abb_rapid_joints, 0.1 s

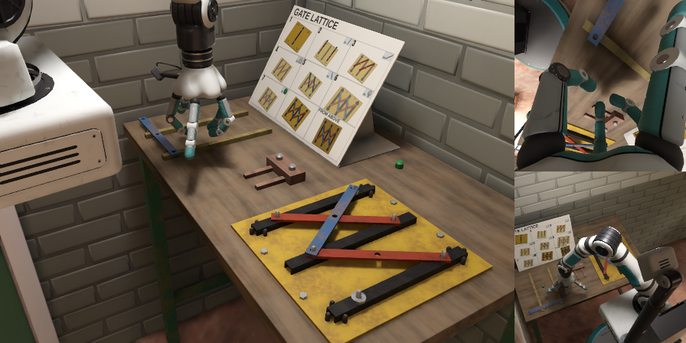R joints -34 42 114 -1 25 57, 444 259 70, -1 -2 -100, 92 -38 0, 30, tips 0 -22 132, 112 -36 130, 13 18 132, -14 18 132, -113 -36 129. Torso joints 770. Base. Camera 40 -538 512, 48 71 -52, 83 -56 0
MoveAbsJ [-34.1,41.6,114.1,-1.0,25.2,57.4], vmax, fine, tool0;
g_MoveTo 29.5;
Set_thumb [0.0,-22.4,132.4];
Set_index [111.5,-36.2,130.4];
Set_middle [13.5,18.4,132.3];
Set_ring [-13.9,18.3,132.4];
Set_little [-113.2,-36.4,128.9];
Set_torso [769.7];
Set_base [0.0,0.0,0.0];

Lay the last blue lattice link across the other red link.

MoveAbsJ [-39.7,43.1,110.5,0.2,26.6,55.7], vmax, fine, tool0;
Set_index [113.5,-37.3,128.3];
Set_middle [13.2,18.2,132.0];
Set_ring [-13.4,18.5,132.2];
Set_little [-113.4,-36.3,129.0];
